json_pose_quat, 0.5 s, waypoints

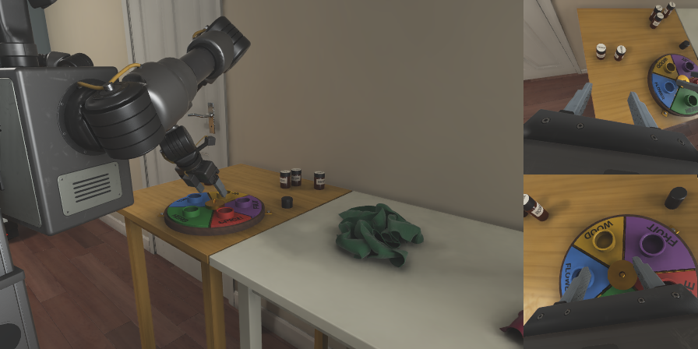R 476 -83 890, 61 1 -79, 3 -100 0, 76. L 529 253 1027, 53 -37 -76, -58 -82 0, 65. Camera -319 -765 1237, 81 51 -28, 53 -85 -2
{"right": {"position": [0.476, -0.083, 0.890], "rotation": [0.003, -0.947, -0.012, -0.322], "gripper": 0.076}, "left": {"position": [0.529, 0.253, 1.027], "rotation": [0.105, 0.895, -0.283, 0.327], "gripper": 0.065}}

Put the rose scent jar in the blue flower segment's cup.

{"right": {"position": [0.621, 0.055, 0.923], "rotation": [0.076, -0.913, -0.197, -0.349], "gripper": 0.055}, "left": {"position": [0.529, 0.253, 1.026]}}
